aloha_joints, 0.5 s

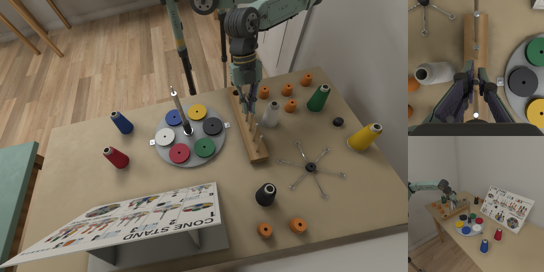R joints -73 90 78 133 103 87 120, 672 40 115, 42 0 -91, 0 -100 0, 7. Torso joints 601. Base. Camera 1045 -108 646, -50 -2 -87, 18 97 -13
[-1.269, 1.566, 1.353, 2.325, 1.805, 1.514, 2.095, 0.06, 0.601, 0.000, 0.000, 0.000]

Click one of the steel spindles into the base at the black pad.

[-1.150, 1.684, 1.193, 2.283, 1.647, 1.628, 1.936, 0.00, 0.602, 0.000, 0.000, 0.000]
